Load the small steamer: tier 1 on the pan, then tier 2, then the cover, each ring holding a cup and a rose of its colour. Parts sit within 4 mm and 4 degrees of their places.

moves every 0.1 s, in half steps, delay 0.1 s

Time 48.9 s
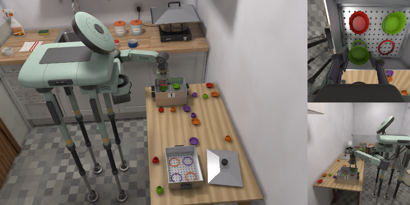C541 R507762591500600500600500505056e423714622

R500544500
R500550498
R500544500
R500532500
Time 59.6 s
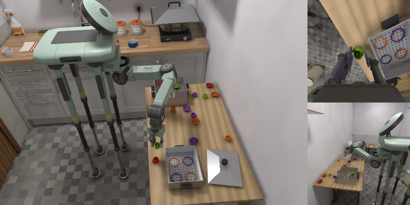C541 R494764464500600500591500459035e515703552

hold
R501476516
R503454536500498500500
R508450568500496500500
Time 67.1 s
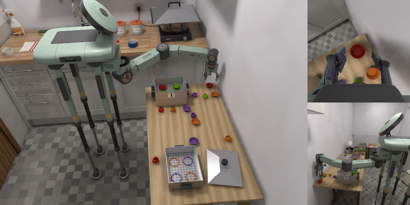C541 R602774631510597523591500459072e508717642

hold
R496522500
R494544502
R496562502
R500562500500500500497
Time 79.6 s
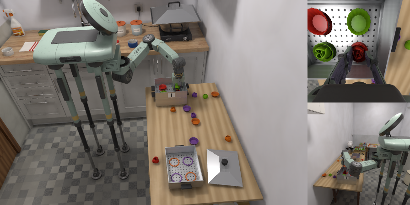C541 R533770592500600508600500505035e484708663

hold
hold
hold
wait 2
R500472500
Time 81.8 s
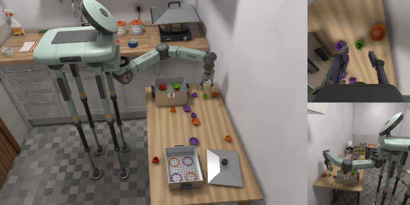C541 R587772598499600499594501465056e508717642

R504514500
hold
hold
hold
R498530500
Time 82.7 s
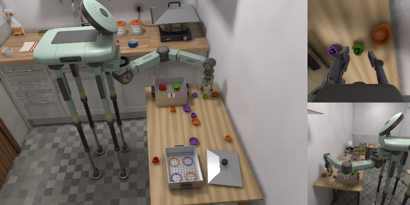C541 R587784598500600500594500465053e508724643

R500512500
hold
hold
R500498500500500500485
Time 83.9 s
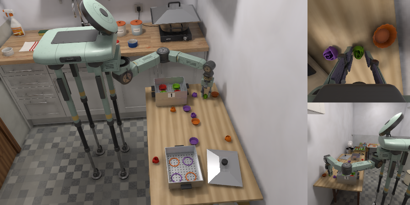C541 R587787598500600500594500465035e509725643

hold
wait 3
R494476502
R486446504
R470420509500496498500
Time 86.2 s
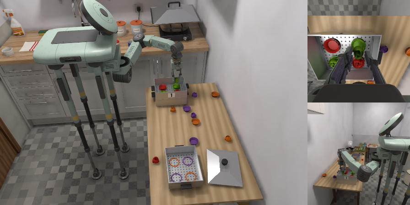C541 R532758612501600500600499505035e465709672

hold
hold
hold
R502520500
R502538500
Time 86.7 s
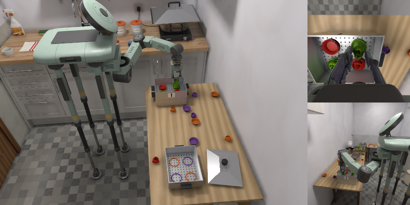C541 R532760612500600500600500505035e465711672

R500546500
R500536500
R500526500
R500516500
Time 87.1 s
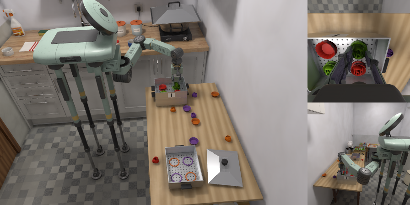C541 R532768612500600500600500505035e465714673

hold
R500502500500500500513
hold
hold
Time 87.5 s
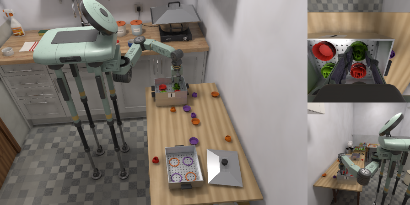C541 R532770612500600500600500505035e465715673

hold
hold
hold
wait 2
R500470500
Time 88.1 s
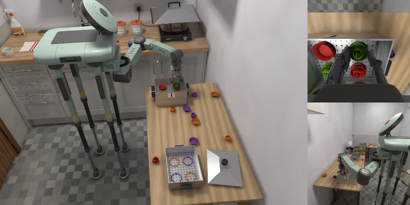C541 R532770612500600500600500505048e465716673

R498436498
R494408486
R491406466
R484426435
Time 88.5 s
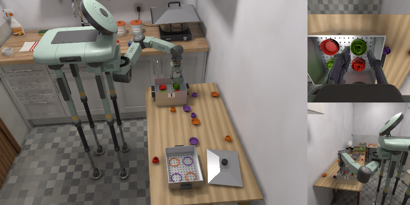C541 R532759611500600500600500505048e465710672

R475456409
R470488393
R470506389
R470516389
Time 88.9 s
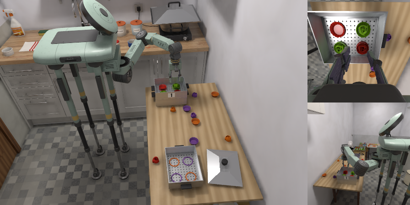C541 R527749594500600500600500505048e473701666

R470518387
R468518387
R468518385e588508433
R468516387e591516425
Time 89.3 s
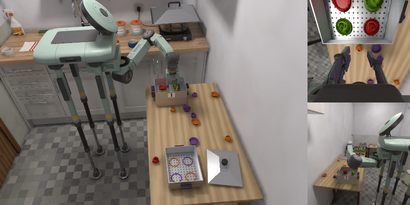C541 R521752571500600500600500505048e488696655

R470518387
R470516389e575502406
R470516387e575518399
R470518389e566514394
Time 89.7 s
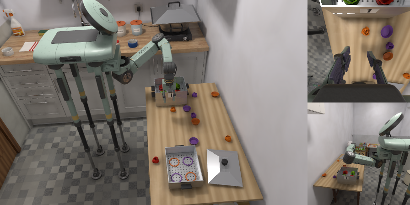C541 R514755548500600500600500505048e505697638

R470516387498500500508
R468516387
R470516389e536500383
R472516389e538532381
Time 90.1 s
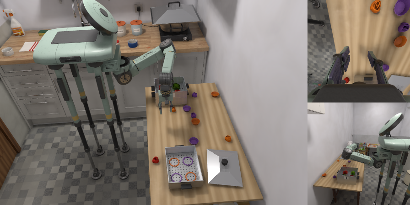C541 R508759525500600500600500505055e517697615

R472516387e528532379
R470518389e514520380
R470516389500500500500
R470516387
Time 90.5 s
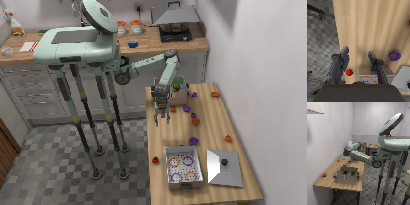C541 R502762502500600501600500505056e522702589

R470516385498500500500
R470516385
R472518389
R472524391
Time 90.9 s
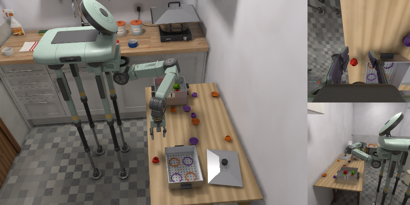C541 R495765479500600501600500505056e520704565

R475532403
R484536431
R493536462
R501524484
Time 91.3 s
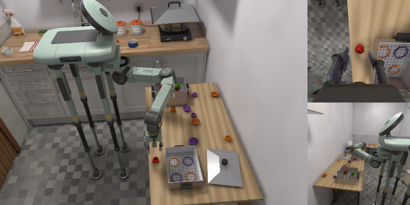C541 R489772459500600501600500505056e513708546

R500512494
hold
hold
hold
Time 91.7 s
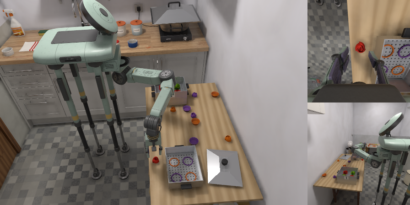C541 R489775457500600500600500505056e513710544

R506528500
R510556498500500500497
R508564498
R502548498500500500494
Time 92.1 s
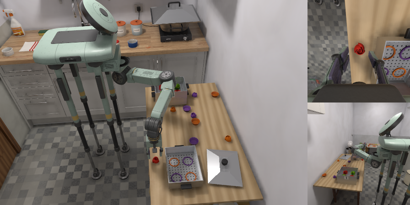C541 R490780457500600500600500505054e513713544

R500526500
R500512500
hold
hold
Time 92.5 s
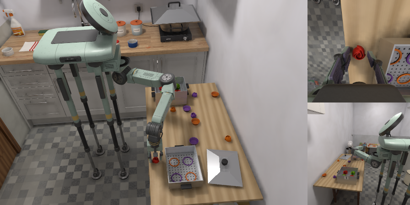C541 R491787457500600500600500505049e513716544

R500500500500500500485
hold
hold
hold
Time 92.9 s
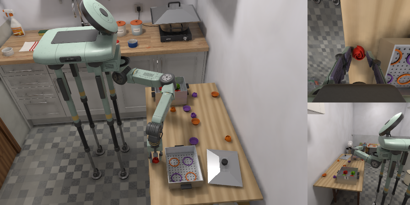C541 R491787457500600500600500505043e514716544

hold
hold
hold
hold
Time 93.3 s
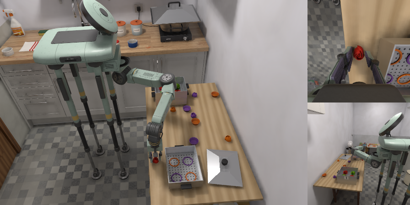C541 R491787457500600500600500505036e513716544

R500470502500500500497
R502440504
R506410512
R511406524
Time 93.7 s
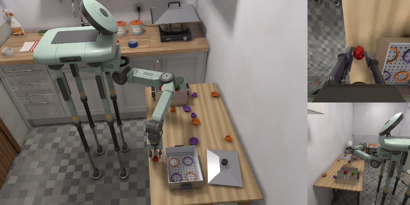C541 R491782457500600500600500505035e513713544

R520422551
R531450575
R539468595
R541476601
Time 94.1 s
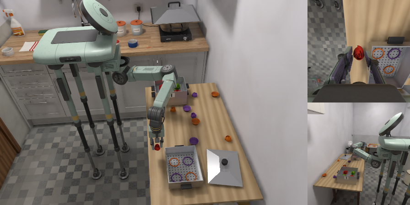C541 R495766467500600500600500505035e516705555

R540482605
R540482609
R536482607e512498610
R534482609
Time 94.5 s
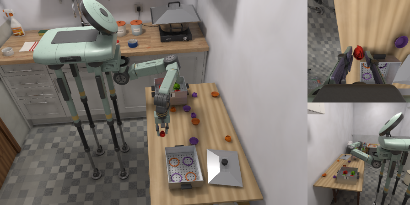C541 R503762488500600500600500505035e521701577

R532484611
R530484611
R524484609
R522482613
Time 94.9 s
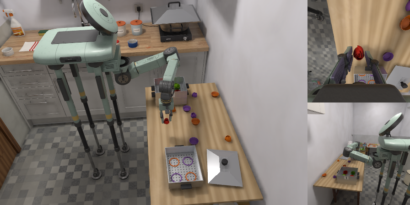C541 R509758510500600500600500505035e521701600

R518482613
R514484613
R510484614
R506482614
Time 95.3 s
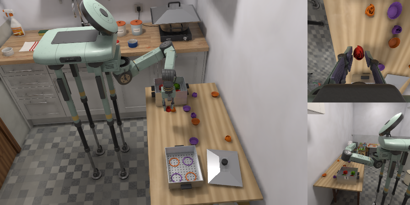C541 R513754534500600500600500505035e515702624

R502482616
R498482616
R494482614e417506597
R490482612e405496591
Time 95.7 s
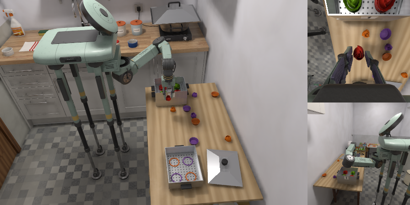C541 R514751557500600500600500505035e502705646

R488482614e395498586
R486484614e383492578
R484484614e378494570
R480484613e370488558
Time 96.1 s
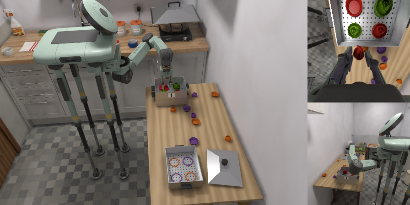C541 R511747580500600500600500505035e481705664

R480496611e374502548
R482514605e375500536
R485544584e401516527
R488568556e435532520
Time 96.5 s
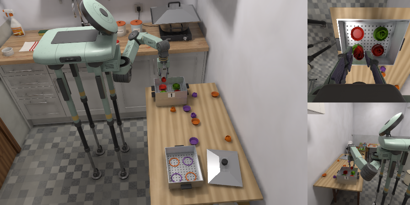C541 R507746603500600500600500505035e454704674

R495568526
R500552510
R500526502
R500510500
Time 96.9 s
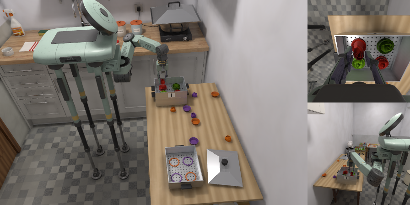C541 R506759611499600500600501505035e446711677

hold
hold
R500518498
R500538498
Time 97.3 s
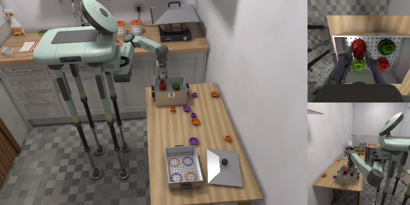C541 R506760611500600500600500505035e446711677

R500542500
R500534502
R500524500
R500518498
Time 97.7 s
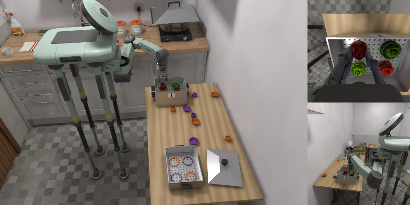C541 R506768611500600500600500505035e446715678

R500508500
R500502500500500500513
hold
R500500500
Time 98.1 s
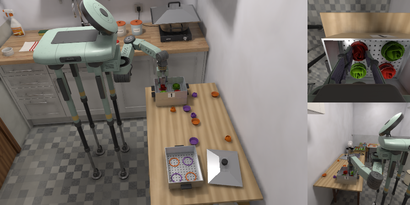C541 R506770611500600500600500505037e446716678

hold
hold
hold
R500470500
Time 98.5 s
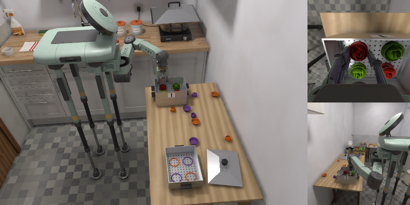C541 R506770611500600500600500505048e446716678

R500438498
R502410486
R505404468
R512420438
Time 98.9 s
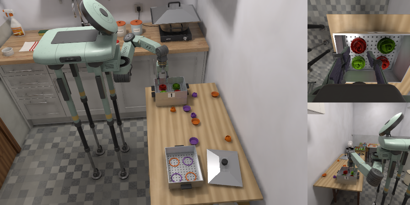C541 R506757609500600500600500505048e447711677

R517448411
R520478393
R520498387
R520508385e616476440
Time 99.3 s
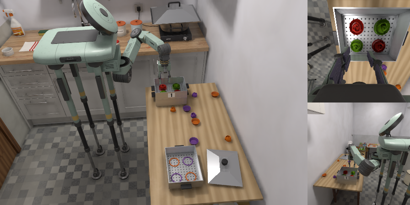C541 R510748590500600501600500505048e462698670

R518510385498500500495e618496436
R518512385e621512428
R516512382e617514416
R514512384e599502409
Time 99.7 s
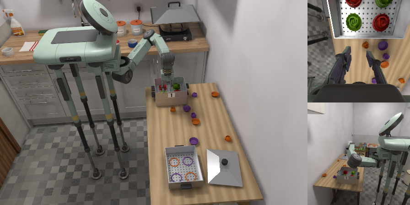C541 R513750567499600501600501505043e487695656

R512510384498500498500e591508403
R510510384e585518399
R508512382e574512392
R506512386e556498392
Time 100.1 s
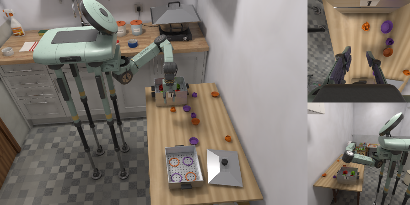C541 R516752543500600501600500505043e507697635

R502510386
R500510384
R500510384498500500493
R498510384
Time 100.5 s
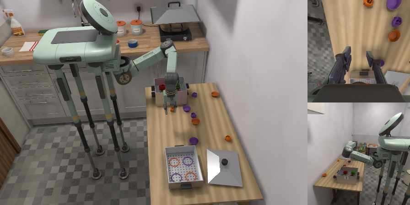C541 R516754519500600501600500505043e517696612

R496510382
R492512382
R492512384
R490512386
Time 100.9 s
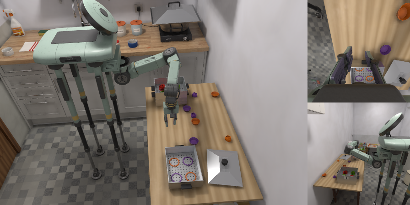C541 R514756495499600501600501505036e521697588

R488510386
R486510385
R484512383
R484514385
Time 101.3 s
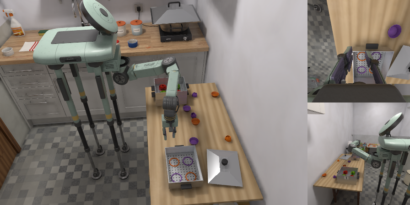C541 R512758471499600501600501505036e518699564

R484514387
R484518391
R483526397
R490534428
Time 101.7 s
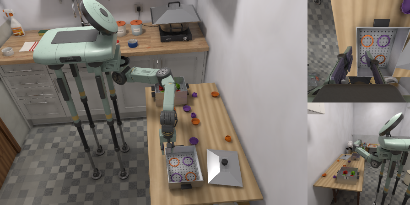C541 R508761448499600501600501505036e509704541

R495538458
R503528482
hold
R502502498
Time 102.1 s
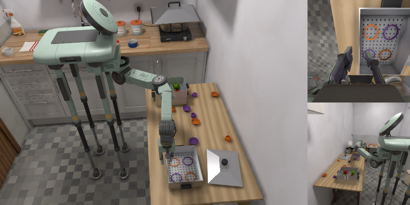C541 R506767440500600500600500505036e502710530

hold
hold
hold
R502524500
R504548498500500500488
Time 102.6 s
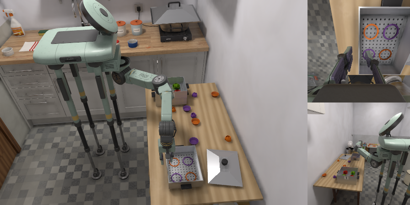C541 R506768440500600500600500505036e502710530

R504570500
R502570500500500500482
R500556500
R500540500
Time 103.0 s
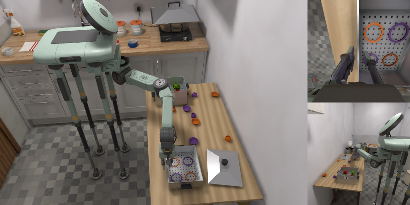C541 R507781440500600500600500505021e504715530

R500522500
R500508500
hold
hold
hold
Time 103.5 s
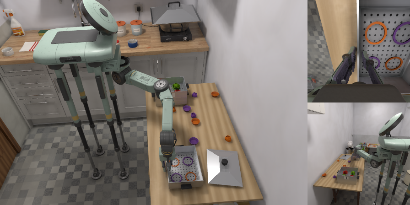C541 R507785440500600500600500505018e504718530

R500500500500500500482
hold
hold
hold
hold
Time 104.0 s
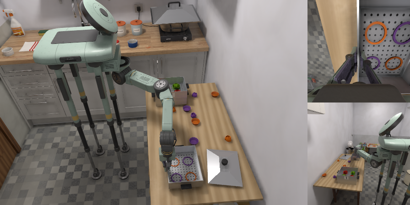C541 R507785440500600500600500505003e504718530

hold
hold
hold
hold
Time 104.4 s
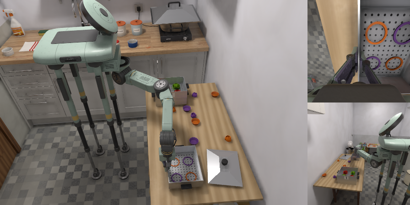C541 R507785440500600500600500505003e504718530

hold
R500472506
R499446518
R498438546500506498500
R495448578500512498500
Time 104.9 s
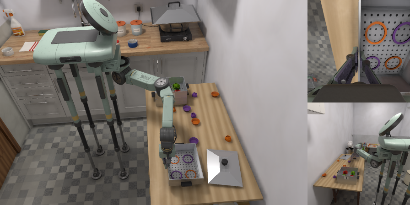C541 R507779442499600500600501505003e505715532

R497458600500518498500
R496464610502520498500
R496470610502522498500
R496470612502526498500
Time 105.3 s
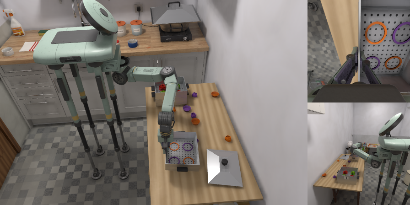C541 R506771462501600499600499492003e515707550

R498470614502528498500
R498470614502528498500
R500470614502528498500
R502470612500530498500
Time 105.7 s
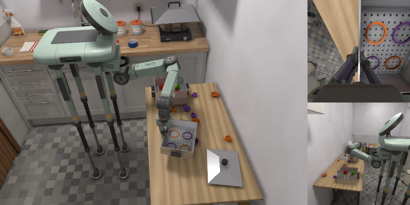C541 R505765485501600499596499473003e521702572

R504472610500530498500
R504470614500532498500
R506470614502532498500
R508470612502532498500
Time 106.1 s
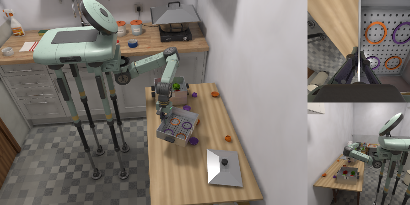C541 R506759508501600498588498452003e521700596

R510472610502534498500
R510470612500534498500
R512470612500534500500
R514472611500534500500
